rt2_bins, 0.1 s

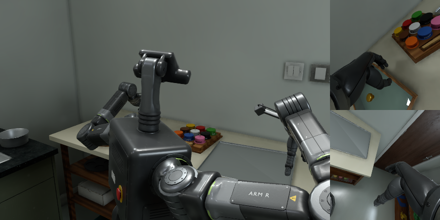R 414 -186 231, 0 0 -100, 94 34 0, 96, tips 15 -12 123, 21 106 124, 4 106 125, -13 107 122, -28 104 102. L 220 684 115, 1 0 -100, -85 -53 -1, 38, tips 15 -20 124, 24 -73 126, 6 -73 126, -10 -40 65, -22 -40 58. Base. Camera -221 -781 646, 34 89 -29, 93 -36 -1

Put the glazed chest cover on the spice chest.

0 128 128 128 128 128 128 0 128 128 128 128 128 128 128 128 128 128 128 128 128 128 128 114 141 128 127 128 127 154 128 128 128 128 128 128 128 128 128 128 128 128 128 128 128 128 128 128
